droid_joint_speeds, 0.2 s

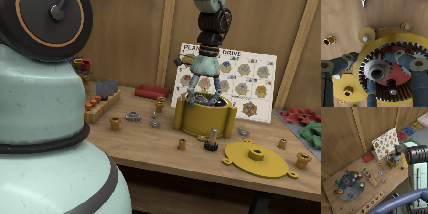R joints 35 30 104 8 40 -6, 386 -278 114, 0 1 -100, 82 -57 -1, 57, tips 0 -42 148, 32 11 146, -32 11 145. Torso joints 268. Base. Camera -333 -211 342, 93 7 -35, 12 -99 12

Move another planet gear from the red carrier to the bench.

[0.00, -0.14, 0.05, -0.01, 0.09, 0.01, 0.77, 0.000, 0.000, 0.000, 0.000, 0.000, 0.000, 0.000, 0.000, 0.000, 0.000, 0.000, 0.000, 0.00]
